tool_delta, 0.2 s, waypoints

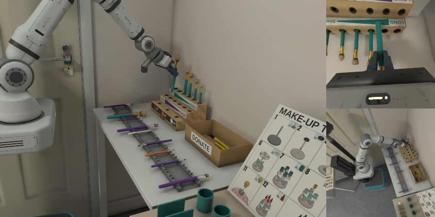R 68 307 1325, 63 65 41, -55 1 83, 14. Camera 522, 2 35 94, 100 -4 0

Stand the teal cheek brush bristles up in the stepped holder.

R475515525498487501487
